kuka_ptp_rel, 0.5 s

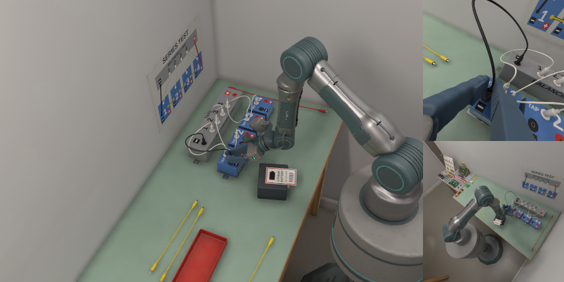R joints 14 60 119 141 55 1, 630 -17 97, 76 34 -55, 41 -91 0, 10. Torso joints 312. Camera -12 893 1447, 41 -52 -75, -83 -56 -7

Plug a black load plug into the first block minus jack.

PTP_REL {A1 -0.02, A2 1.57, A3 -1.01, A4 0.25, A5 0.42, A6 -0.41}
GRIP(0.0)
